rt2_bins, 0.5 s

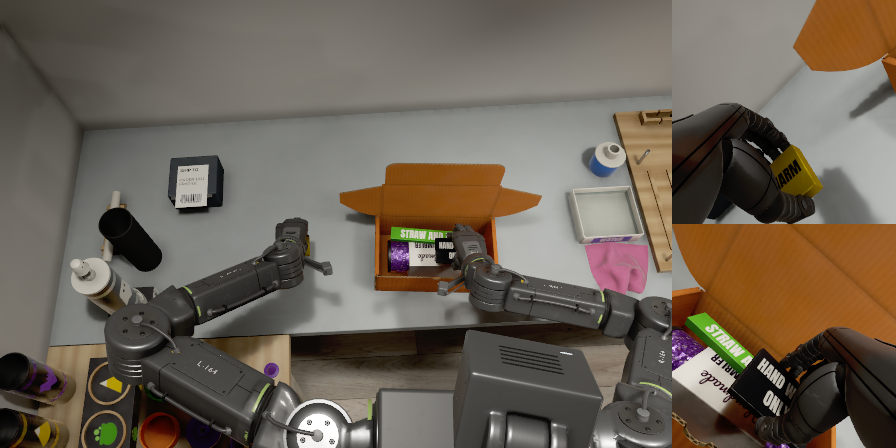R 488 -32 916, 22 12 -97, 97 8 23, 52, tips 13 11 104, 17 78 107, 4 73 105, -10 73 102, -23 74 92. L 492 293 942, 11 0 -99, -99 -1 -11, 40, tips 13 -8 104, 18 -62 105, 4 -61 105, -11 -61 102, -23 -57 92. Base. Camera -1 148 2113, 42 6 -91, 4 -100 -5

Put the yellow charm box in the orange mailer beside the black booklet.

0 128 128 128 128 127 128 140 128 128 128 128 128 128 128 128 128 128 128 128 128 128 128 128 128 128 128 128 128 175 128 128 128 128 128 128 128 128 128 128 128 128 128 128 128 128 128 128
